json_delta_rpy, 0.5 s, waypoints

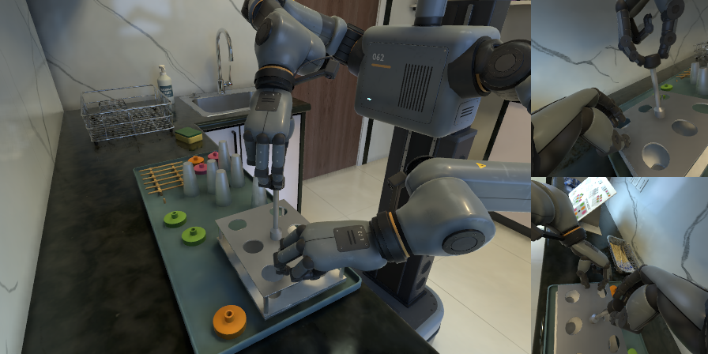R 592 108 191, -1 0 -100, 77 64 -1, 20, tips 15 28 123, 25 65 125, 6 64 124, -13 40 59. L 614 198 81, 12 -49 -86, -88 36 -32, 22, tips 17 -27 123, 25 -66 125, 6 -67 124, -13 -40 67. Base. Camera 852 462 428, -49 -73 -48, -82 57 -2

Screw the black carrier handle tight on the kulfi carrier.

{"right": {"position": {"x": 2.5, "y": 1.3, "z": -1.4}, "rotation": {"roll": -0.8, "pitch": -0.1, "yaw": -58.9}, "grip": 0.06, "thumb": {"thumb_x": 3.0, "thumb_y": 16.2, "thumb_z": -4.6}, "index": {"index_x": -0.9, "index_y": -10.4, "index_z": -2.9}, "middle": {"middle_x": 0.0, "middle_y": -9.6, "middle_z": -3.7}, "ring": {"ring_x": -0.1, "ring_y": 1.8, "ring_z": -1.7}}, "left": {"position": {"x": -0.5, "y": 0.4, "z": -5.2}, "rotation": {"roll": 0.1, "pitch": 0.1, "yaw": 0.0}, "grip": 0.28, "thumb": {"thumb_x": -3.0, "thumb_y": 3.9, "thumb_z": 0.8}, "index": {"index_x": -0.1, "index_y": -0.2, "index_z": 0.0}, "middle": {"middle_x": 0.0, "middle_y": -0.1, "middle_z": 0.0}, "ring": {"ring_x": 0.1, "ring_y": -0.4, "ring_z": 0.1}}}
